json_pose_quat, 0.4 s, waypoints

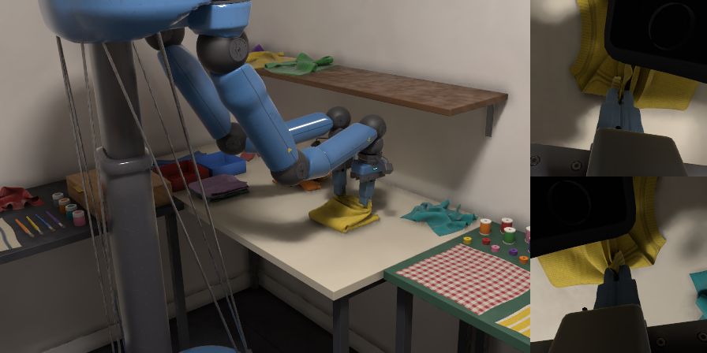R 549 -73 73, -5 6 -100, 98 17 -4, 4. L 529 36 72, -3 -8 -100, -98 -17 4, 4. Base. Camera -405 -1450 766, 39 85 -34, 90 -43 -5
{"right": {"position": [0.549, -0.073, 0.073], "rotation": [0.039, -0.642, -0.765, -0.009], "gripper": 0.004}, "left": {"position": [0.529, 0.036, 0.072], "rotation": [0.039, 0.766, -0.642, 0.013], "gripper": 0.004}, "base": [0.000, 0.000, 0.000]}

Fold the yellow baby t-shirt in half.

{"right": {"position": [0.573, -0.070, 0.048], "rotation": [0.094, -0.635, -0.764, 0.060], "gripper": 0.000}, "left": {"position": [0.553, 0.039, 0.048], "rotation": [0.108, 0.757, -0.642, -0.047], "gripper": 0.000}}
